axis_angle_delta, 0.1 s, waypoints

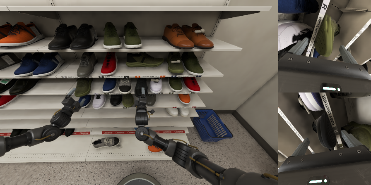R 649 -17 890, 100 -1 4, 4 20 -98, 104. L 643 452 891, 100 -5 3, -2 20 98, 102. Base. Head 0 42. Camera 133 0 1375, 74 0 -67, 0 -100 0

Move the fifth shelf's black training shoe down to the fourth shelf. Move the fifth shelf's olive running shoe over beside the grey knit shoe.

right position: 3.2 0.0 -0.2; rotation: -0.98 -0.20 -0.07 10.1; gripper: 8.4
left position: 3.2 0.5 0.0; rotation: 1.00 -0.07 -0.03 10.2; gripper: 8.4
base: 0.0 0.0 0.0
head: 0.8 -0.2
